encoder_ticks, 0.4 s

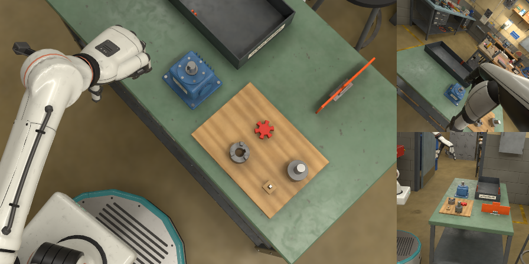R joints -23 -16 106 -34 66 10, 515 157 331, 0 0 -100, 100 0 0, 97, tips 21 -16 175, 22 143 178, 9 61 107, -14 57 95, -30 54 90. Torso joints 411. Camera 330 -216 1311, 18 14 -97, 61 -79 0
1789,1863,3256,1657,2801,2157,97,21,-16,175,22,143,178,9,61,107,-14,57,95,-30,54,90,411

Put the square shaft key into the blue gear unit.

1858,1839,3293,1713,2774,2136,84,21,-5,176,22,133,178,9,62,105,-14,57,94,-30,55,85,411
